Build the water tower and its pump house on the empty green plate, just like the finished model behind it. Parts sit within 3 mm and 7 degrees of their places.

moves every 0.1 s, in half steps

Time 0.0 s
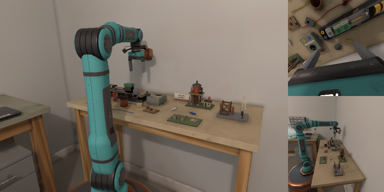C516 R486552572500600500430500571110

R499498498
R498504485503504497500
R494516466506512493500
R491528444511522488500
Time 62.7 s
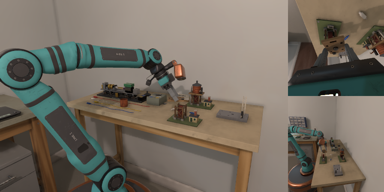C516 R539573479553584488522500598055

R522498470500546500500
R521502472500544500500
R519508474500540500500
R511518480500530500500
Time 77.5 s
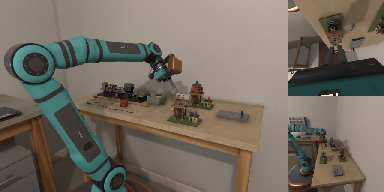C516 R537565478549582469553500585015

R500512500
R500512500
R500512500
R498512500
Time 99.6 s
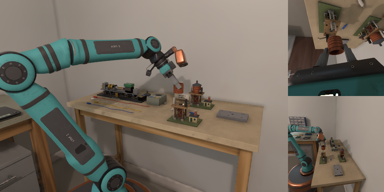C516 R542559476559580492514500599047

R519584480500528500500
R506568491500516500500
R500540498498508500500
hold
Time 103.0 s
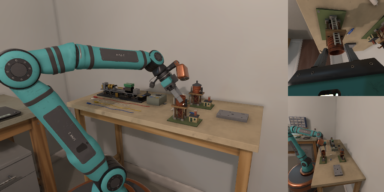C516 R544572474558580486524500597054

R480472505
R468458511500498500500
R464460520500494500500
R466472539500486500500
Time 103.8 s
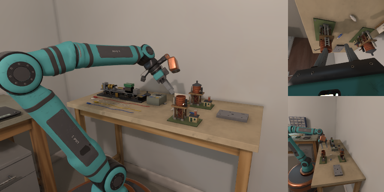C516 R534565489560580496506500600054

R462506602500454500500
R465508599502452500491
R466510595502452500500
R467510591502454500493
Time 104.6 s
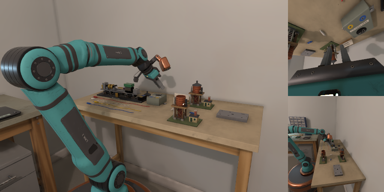C516 R523568520555579527454501589027

R469510585502452500500
R469510585502454500500
R469512583502454500500
R469512583502454500500
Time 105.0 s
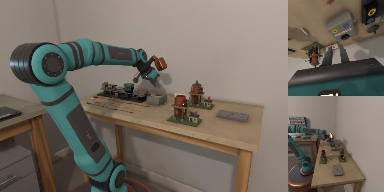C516 R518570535545579541432501573023

R469512583502454500500
R469512585502454500500
R468514589502454500500
R465514590502452500500
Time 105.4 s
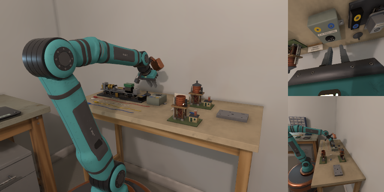C516 R512573549533579552415500553023

R465516592502452500500
R464518596502454499500
R465522600502454499500
R465524600502458500500
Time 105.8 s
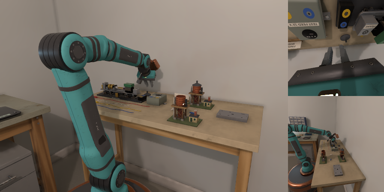C516 R506576565518579559404501528023

R471526592502464500500
R478524573502472500500
R488522547
R494516525502492500500
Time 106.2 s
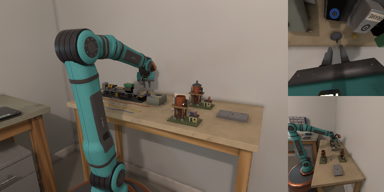C516 R502580579507579561401501511023

hold
hold
hold
R500512506500494500500
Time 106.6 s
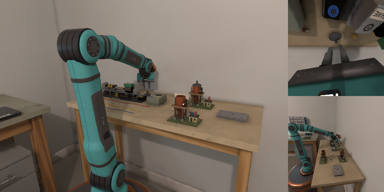C516 R502582580506578562400500510023

R502528517500488500500
R501542527500486502500
R501544531500486500500
R498538526
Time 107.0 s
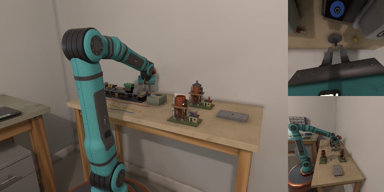C516 R502588584502578562400500503023

R499530522
hold
R499506506
hold
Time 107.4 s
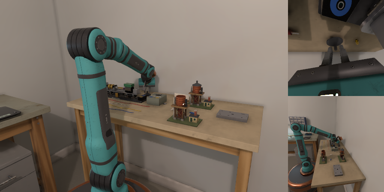C516 R502592587501578562400501501023

R499498498502500500477
hold
hold
hold
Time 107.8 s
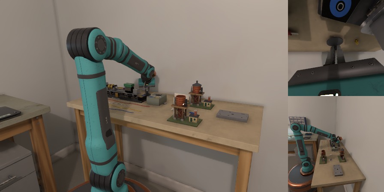C516 R502592587501578563400500501008

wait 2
R502476490500502500500
R508454477500504500500
R520434445500510500500
R531430415500516500500
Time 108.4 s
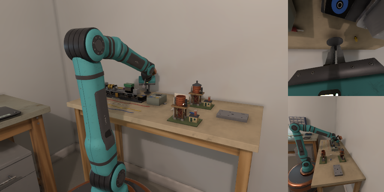C516 R504586584502578563400500503008

R540434390500524500500
R545440377500526500500
R546448371500530500500
R549452370498530500500
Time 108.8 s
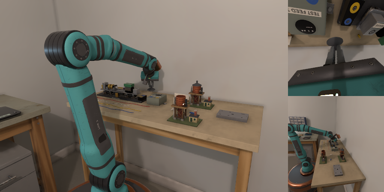C516 R511576565510578562401499517008

R547456369498532500500
R547458368498534500500
R550460366499534498500
R550462366499536498500
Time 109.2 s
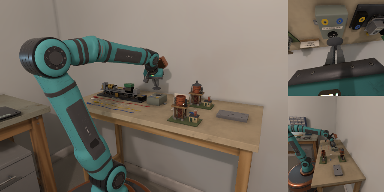C516 R519569543521578559406499535008

R550464366499536498500
R548466366500536500500
R548468364500534500500
R548470364498534500500
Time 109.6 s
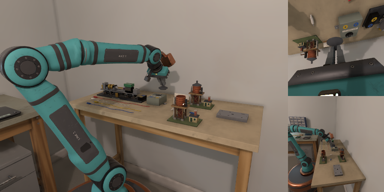C516 R527563520533578554415499553008

R551472362498534500500
R551472362499532498500
R550476364498530500500
R547478368498528500500
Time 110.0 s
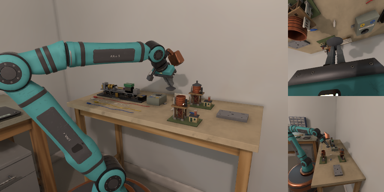C516 R535558497542577547426499568008

R545486375498524500500
R541494386498520500500
R529508415498514500500
R520520445498510500500
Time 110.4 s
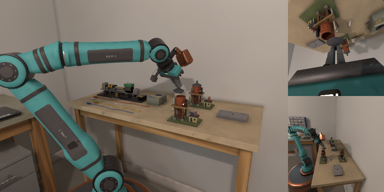C516 R542557478547578542435499576008

R511520474
R505512489
hold
R500500498
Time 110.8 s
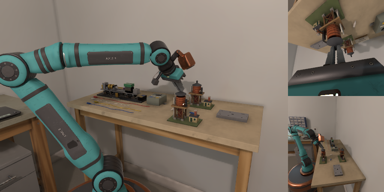C516 R543560475549578540437500577008

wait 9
R500500500
R500502500
R500506500
R500508500
R500512500
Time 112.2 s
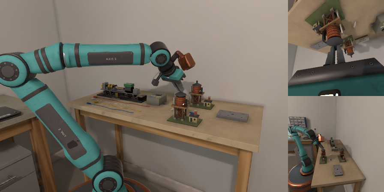C516 R543561475549578540437500577008

R500512498
hold
R500504498
hold
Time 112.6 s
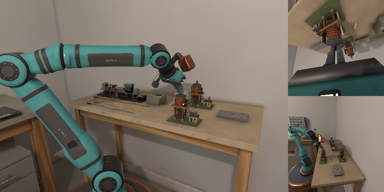C516 R543563475549578540437500577008

hold
hold
R500500500500500500510
R500500500500500500507
hold
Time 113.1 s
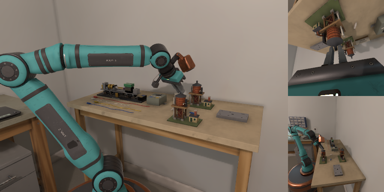C516 R543563475549578540437500577015

hold
R495490495
R483470484
R468450471
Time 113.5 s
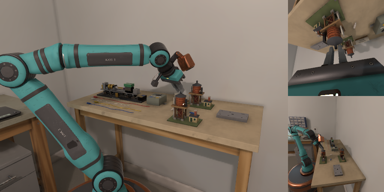C516 R542560474549578540437500577015

R450436459
R443436455500500500525
R447444458
R458462469
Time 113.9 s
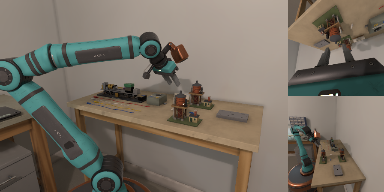C516 R533550467549578540437500577040

R478478482
hold
hold
hold
hold
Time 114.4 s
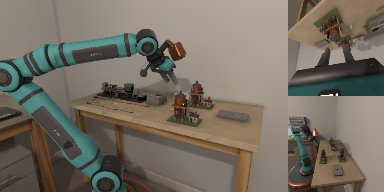C516 R531548466549578540437500577040

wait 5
R503500497
hold
hold
hold
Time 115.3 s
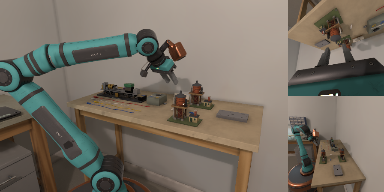C516 R531549465549578540437500577040

hold
hold
hold
hold
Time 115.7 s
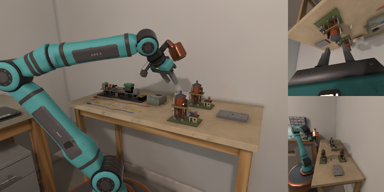C516 R531549465549578540437500577040

hold
hold
hold
hold
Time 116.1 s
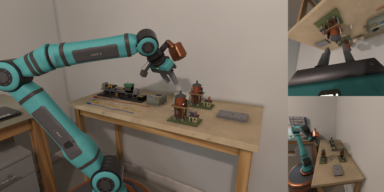C516 R531549465549578540437500577040

done
